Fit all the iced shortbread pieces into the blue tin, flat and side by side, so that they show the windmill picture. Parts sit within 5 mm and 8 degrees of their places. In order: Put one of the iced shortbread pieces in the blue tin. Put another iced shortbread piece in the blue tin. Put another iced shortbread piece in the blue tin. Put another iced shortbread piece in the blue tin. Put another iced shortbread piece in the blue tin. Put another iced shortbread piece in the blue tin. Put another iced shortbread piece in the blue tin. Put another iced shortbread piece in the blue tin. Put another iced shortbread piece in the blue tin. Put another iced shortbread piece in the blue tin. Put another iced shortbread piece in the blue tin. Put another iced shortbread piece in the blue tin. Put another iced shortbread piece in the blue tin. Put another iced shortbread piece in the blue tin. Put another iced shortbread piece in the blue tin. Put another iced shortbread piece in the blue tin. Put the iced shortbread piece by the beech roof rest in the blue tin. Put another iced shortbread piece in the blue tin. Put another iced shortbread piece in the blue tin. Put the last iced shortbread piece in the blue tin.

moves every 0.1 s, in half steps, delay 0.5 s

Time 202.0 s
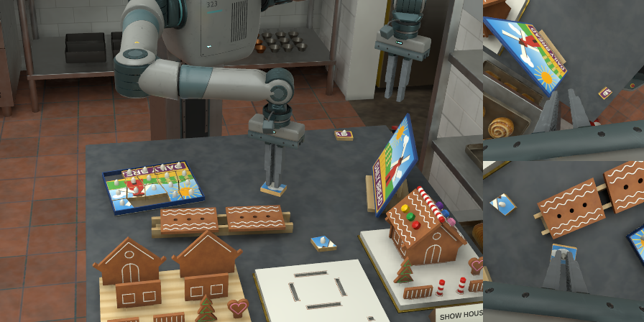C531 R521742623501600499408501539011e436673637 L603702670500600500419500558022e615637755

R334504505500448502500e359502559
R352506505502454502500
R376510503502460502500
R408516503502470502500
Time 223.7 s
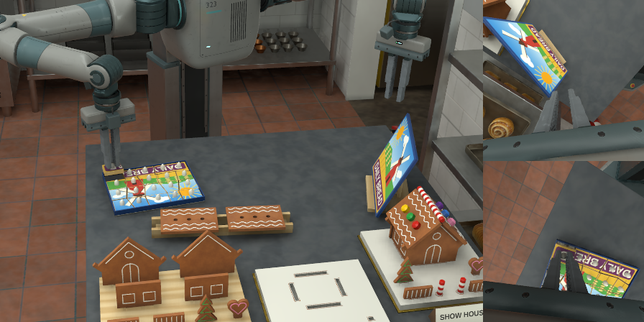C531 R419747650500600501587500550011e343673688 L603702670500600500419500558022e615637755

hold
R502498502
R504496504
R506496504
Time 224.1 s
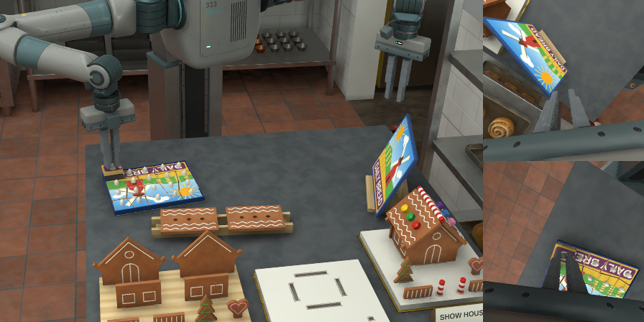C531 R419747650500600500587500550011e343673688 L603702670500600500419500558022e615637755

hold
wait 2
R500508502
R500520502
R500530502
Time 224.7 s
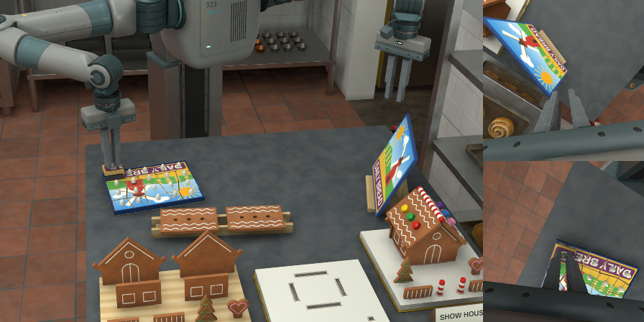C531 R419747650500600500587500550011e343673688 L603702670500600500419500558022e615637755

R502532502
R502526502
R502518502
R500508502
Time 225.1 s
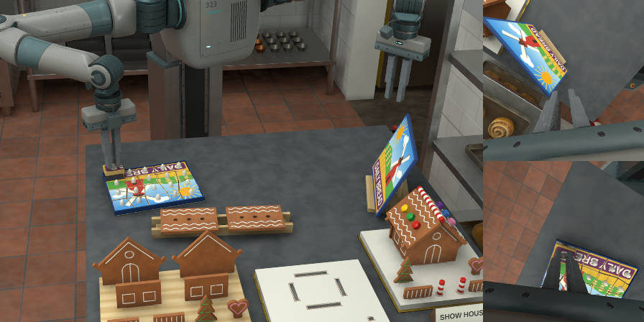C531 R419748650500600500587500550011e344673687 L603702670500600500419500558022e615637755

R500502502500500500511
R500500502
hold
hold
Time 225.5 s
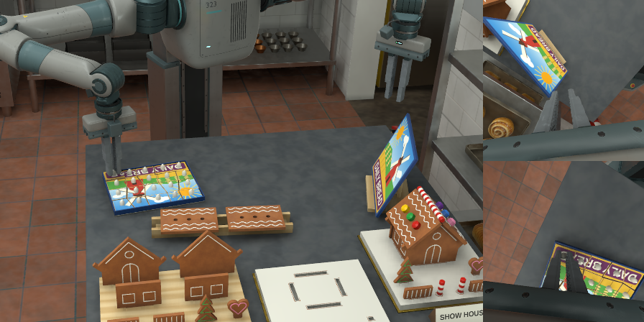C531 R420753650500600500587500550011e344674687 L603702670500600500419500558022e615637755

R500494502
R500478504
R502460502
R514448498500494500500
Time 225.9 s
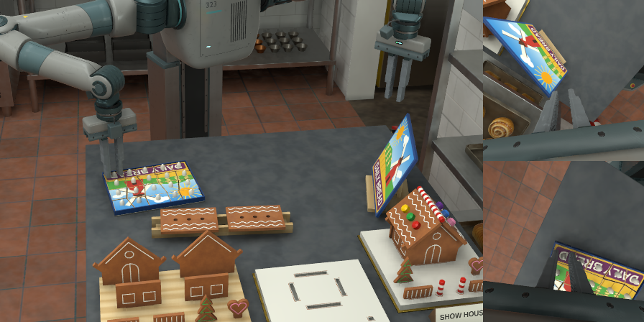C531 R420754650500600500587500550022e344674686 L603702670500600500419500558022e615637755

R530442492500484500540 L500498504500500500540
R550428484500472500540 L500498504500500500540
R566412479500462500540 L502498502500500500540
R578394473500456500540 L502498502500500500540
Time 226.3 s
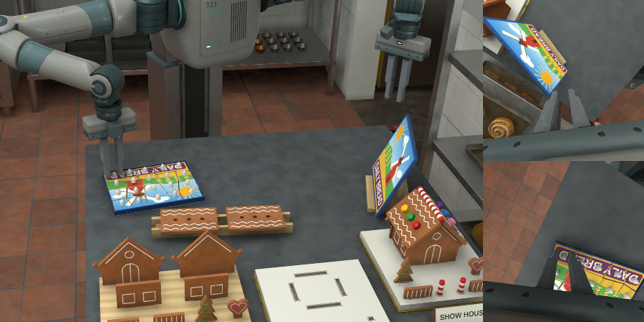C531 R420753650500600500587500550022e344674687 L603702670500600500419500558022e615637755

R586386473500452500540e575484415 L502498502500500500540
R584388475500452500531e581476415 L500498504500500500527
R576398477500456500500e579470425
R560418483500464500500
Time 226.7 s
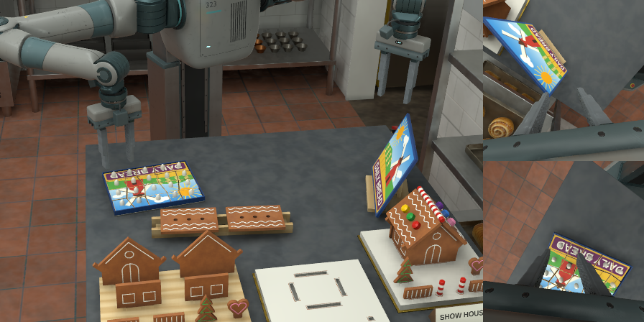C531 R425743648500600500581500558067e346673683 L603702670500600500419500558073e615637755

R544438486498474500500
R526464494
R512482498
R504494502500498500500
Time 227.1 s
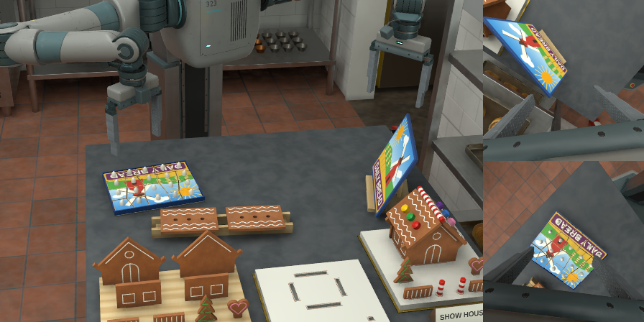C531 R439725643500600500563500578128e357671670 L603702670500600500419500558128e615637754

hold
hold
hold
hold
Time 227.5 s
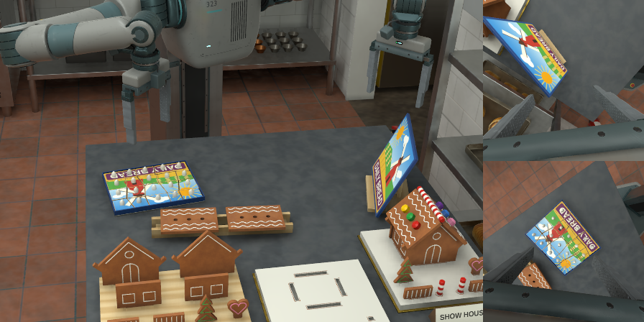C531 R446715640500600500551500586128e366668662 L603702670500600500419500558128e615637754

hold
L502500506
L504500506
hold
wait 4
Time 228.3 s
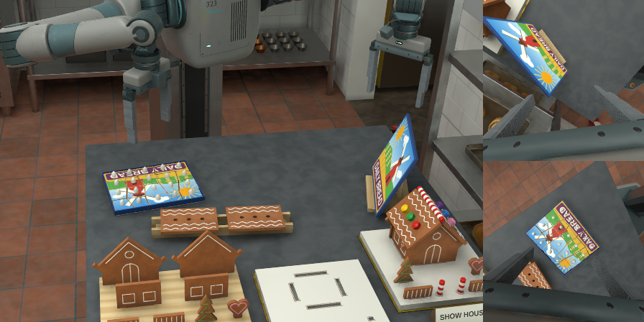C531 R446715640500600500550500587128e366668662 L603702670500600500419500558128e615637755

hold
hold
hold
hold
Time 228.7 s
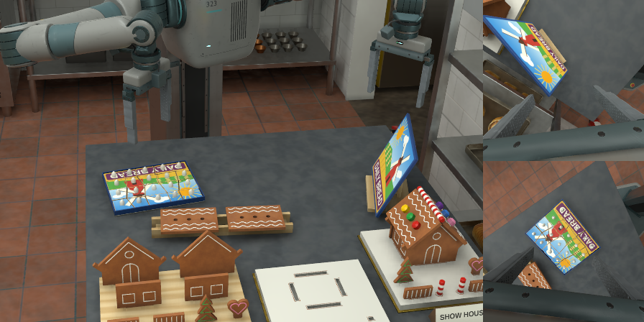C531 R446715640500600500550500587128e366668662 L604702670500600500419500558128e615637755

hold
hold
hold
hold
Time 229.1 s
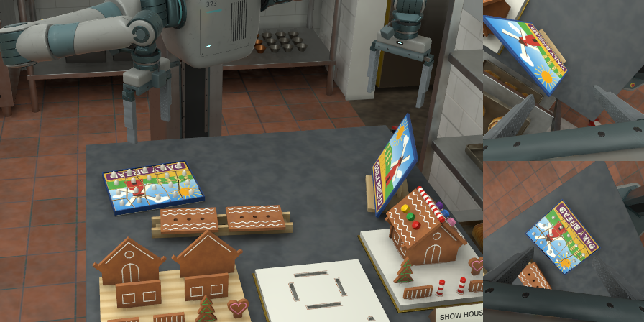C531 R446715640500600500550500587128e366668662 L604702670500600500419500558128e615637755

hold
hold
hold
hold
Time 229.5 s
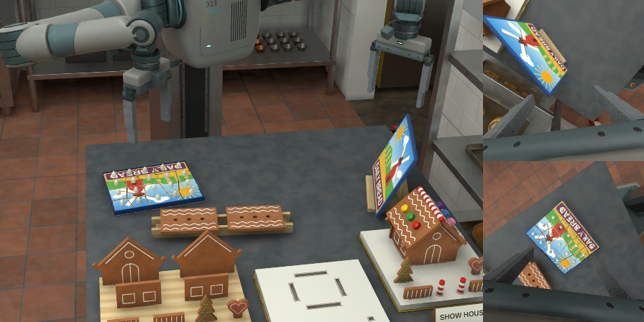C531 R446715640500600500550500587128e366668662 L604702670500600500419500558128e615637755

done
